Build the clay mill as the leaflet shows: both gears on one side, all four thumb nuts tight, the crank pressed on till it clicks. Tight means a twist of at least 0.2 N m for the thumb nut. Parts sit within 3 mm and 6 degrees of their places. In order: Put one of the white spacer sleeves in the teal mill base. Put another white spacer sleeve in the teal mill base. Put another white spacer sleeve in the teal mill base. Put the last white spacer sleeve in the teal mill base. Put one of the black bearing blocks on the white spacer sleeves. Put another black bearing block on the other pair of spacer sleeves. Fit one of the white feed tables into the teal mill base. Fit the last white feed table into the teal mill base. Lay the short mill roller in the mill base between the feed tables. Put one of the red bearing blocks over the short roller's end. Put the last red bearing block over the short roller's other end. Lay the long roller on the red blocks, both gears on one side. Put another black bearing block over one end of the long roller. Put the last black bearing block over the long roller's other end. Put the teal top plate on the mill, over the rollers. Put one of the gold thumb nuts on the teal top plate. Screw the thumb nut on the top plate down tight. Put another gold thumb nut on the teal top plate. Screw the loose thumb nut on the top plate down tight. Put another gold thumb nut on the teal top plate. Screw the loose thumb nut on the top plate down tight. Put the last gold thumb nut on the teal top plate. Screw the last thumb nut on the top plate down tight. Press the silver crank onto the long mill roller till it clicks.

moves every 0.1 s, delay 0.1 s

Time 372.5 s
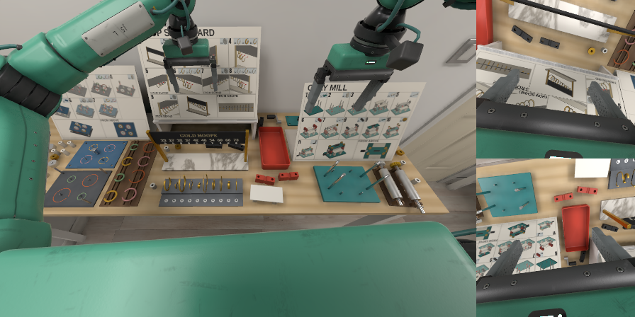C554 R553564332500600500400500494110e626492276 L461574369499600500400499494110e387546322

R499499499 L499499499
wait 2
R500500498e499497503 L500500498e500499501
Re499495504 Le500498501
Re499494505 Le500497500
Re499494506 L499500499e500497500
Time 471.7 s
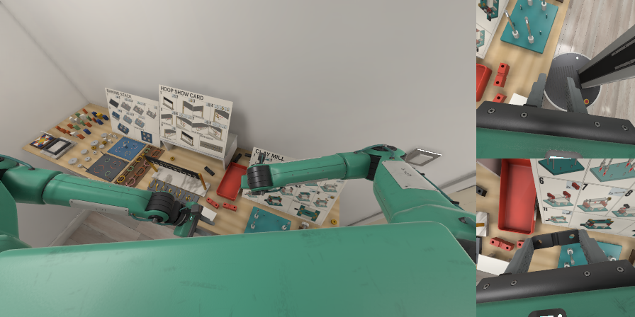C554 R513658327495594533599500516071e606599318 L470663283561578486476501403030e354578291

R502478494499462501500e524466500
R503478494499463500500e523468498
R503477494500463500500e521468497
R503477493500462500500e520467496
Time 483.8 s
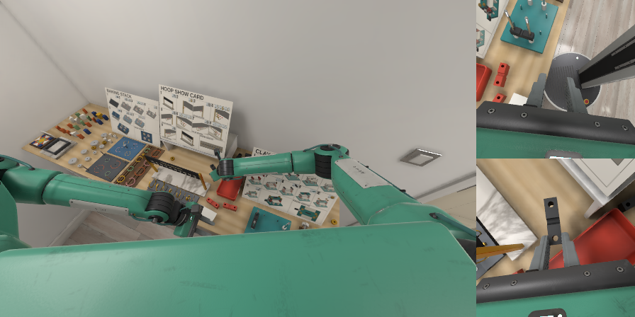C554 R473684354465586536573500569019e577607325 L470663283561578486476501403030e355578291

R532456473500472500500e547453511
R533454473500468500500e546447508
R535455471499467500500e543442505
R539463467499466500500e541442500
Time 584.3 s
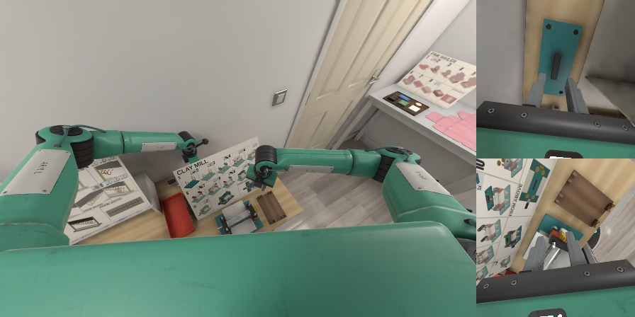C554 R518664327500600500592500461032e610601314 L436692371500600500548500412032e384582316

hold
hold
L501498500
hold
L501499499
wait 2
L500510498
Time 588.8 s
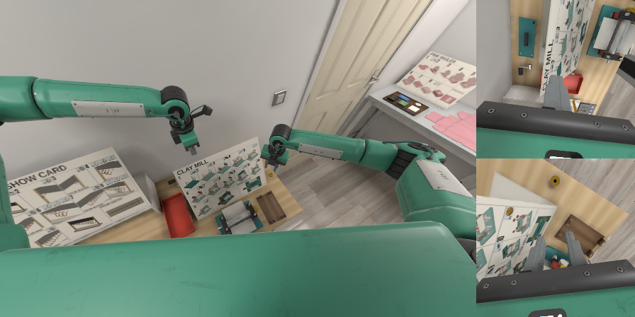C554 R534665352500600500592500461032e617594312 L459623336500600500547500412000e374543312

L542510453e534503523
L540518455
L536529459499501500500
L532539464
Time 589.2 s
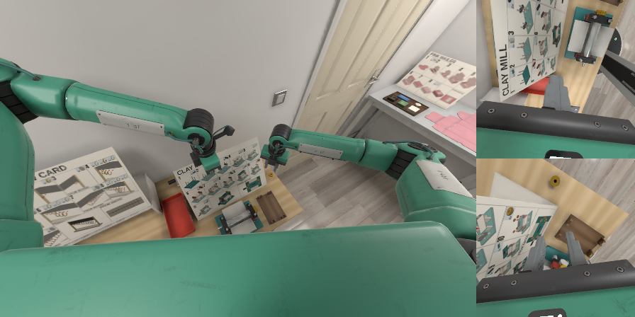C554 R534665352500600500592500461032e617594312 L475629320500600500547500412000e389547322

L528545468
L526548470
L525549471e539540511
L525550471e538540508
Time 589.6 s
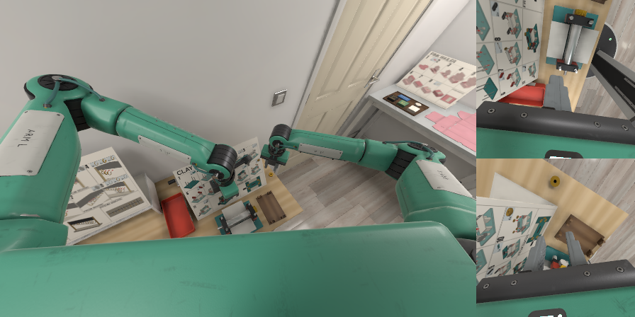C554 R534665352500600500592500461032e617594312 L487648307499600499546499411000e406563329

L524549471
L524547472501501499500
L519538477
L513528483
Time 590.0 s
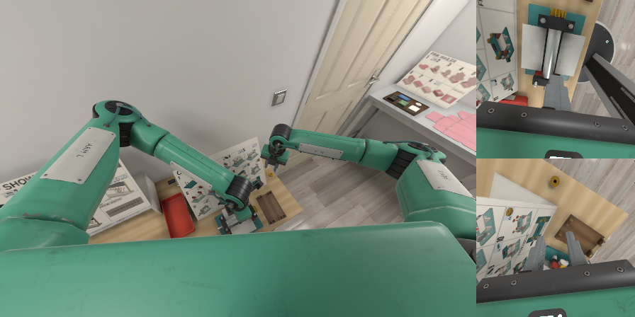C554 R534665352500600500592500461032e617594312 L498670295500600500546500411000e420580329

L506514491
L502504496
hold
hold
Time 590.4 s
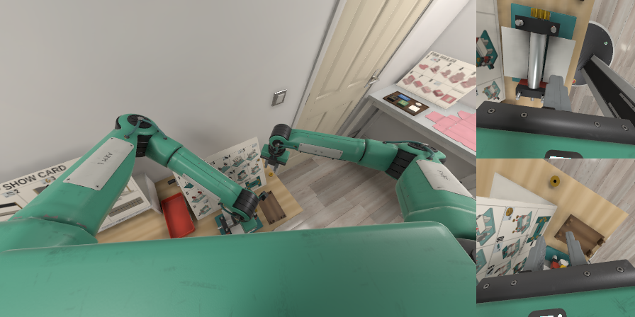C554 R534665352500600500592500461032e617594312 L500674293500600500546500411000e423584329

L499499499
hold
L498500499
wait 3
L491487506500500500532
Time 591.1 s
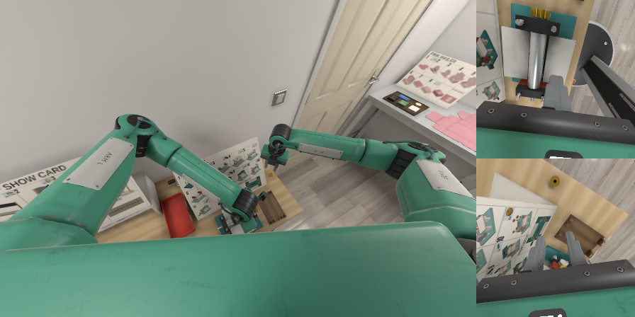C554 R534665352500600500592500461032e617594312 L500674293500600500546500411000e423584329

L483474515e478473504
L476462524e468459504
L472456528
L470452530
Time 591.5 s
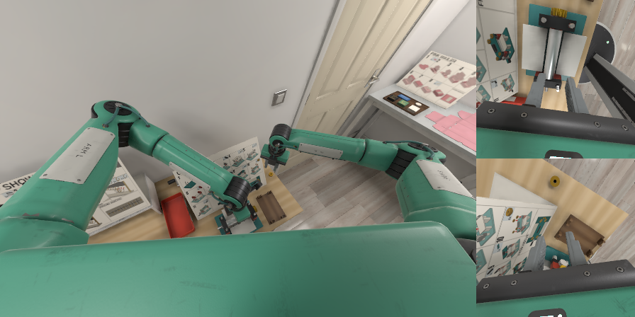C554 R534665352500600500592500461032e617594312 L491660302500600500546500411032e410569330

L470452530
L469453531500499501500
L468456532
L465463536e458469480
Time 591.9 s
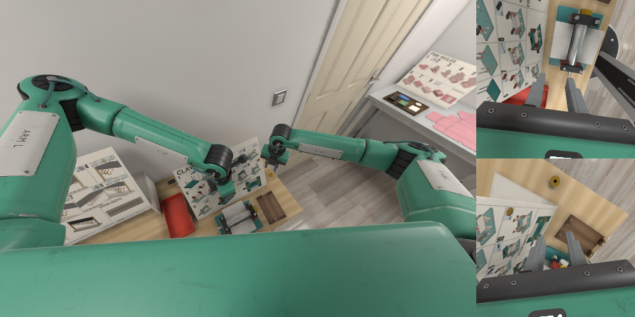C554 R534664352500600500592500461032e617594312 L478640315500600500546500411032e392553324

L462471540e460475478
L458481543e462485477
L456490545e466494478
L455496546500499500500e472498480
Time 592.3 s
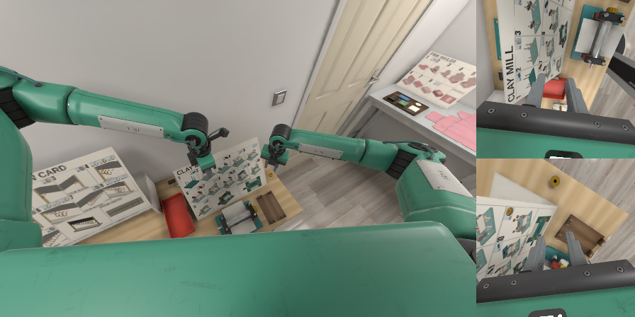C554 R534665352500600500592500461032e617594312 L459631336500600499546499411032e376545315

L456499546
L456502545
L457506544
L463520538
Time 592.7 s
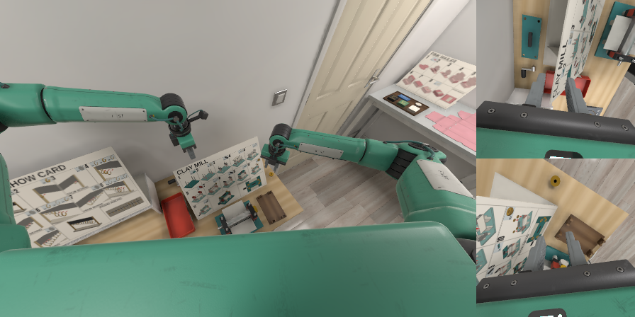C554 R534664352500600500592500461032e617594312 L443632353500600499547499412032e368547308

L470535531501499501500
L483550518e507526508
L495558507e511528510
L502557503e515528512
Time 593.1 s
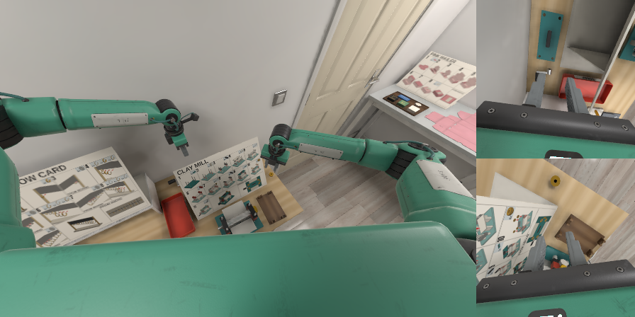C554 R534664352500600500592500461032e618594312 L434655362500600499548499412032e369556310

L503551505
L504546508
L503546509
L503545510
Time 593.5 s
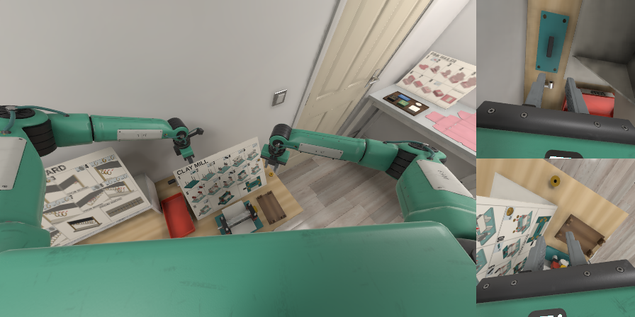C554 R534664352500600500592500461032e617594312 L435673366500600499548499412032e376569314

L503544510
L503539509
L502531507
L501517503
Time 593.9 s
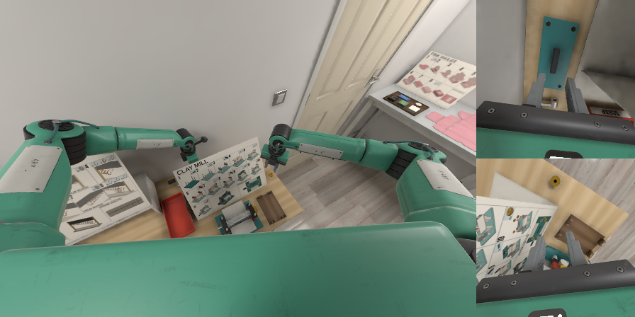C554 R534664352500600500592500461032e617594312 L435691370499600499548499412032e383580316

hold
L500499499
hold
hold
hold
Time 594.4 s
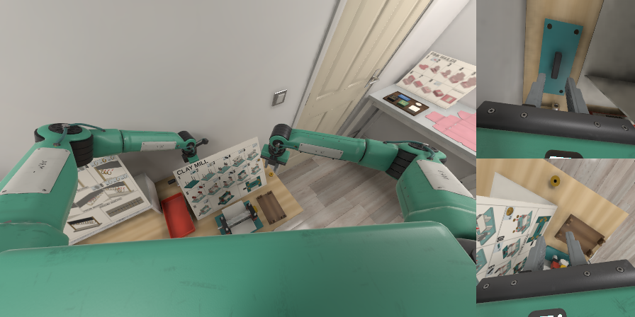C554 R534664352500600500592500461032e617594312 L436691371500600499548500412032e384581316

R500499499
L501499499
hold
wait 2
L500511498
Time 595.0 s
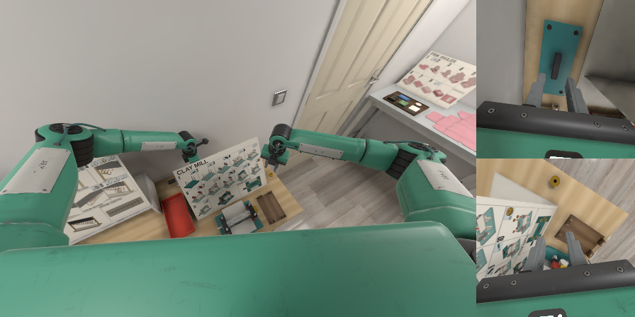C554 R534664352500600500592500461032e617594312 L436691371500600499548500412032e384581317

L500522497501500499500
L500528497501501499500
L500527499e514518501
L500525499
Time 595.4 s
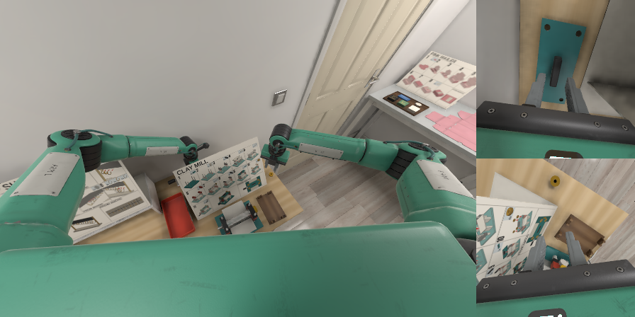C554 R534664352500600500592500461032e618594312 L436704370500600500547500412032e388588316

L500520499
L501512498
L500505499
hold
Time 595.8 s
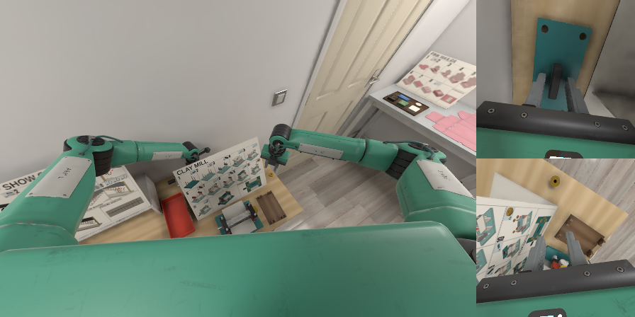C554 R534665352500600500592500461032e617594312 L436709370500600500547500412032e391592316

hold
L500499499500500500468
hold
hold
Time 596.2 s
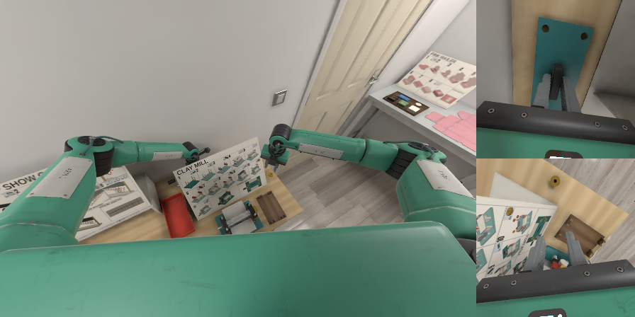C554 R534664352500600500592500461032e617594312 L436709371500600500547500412014e391592316

hold
hold
L500499498
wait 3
L500489499
L500479499
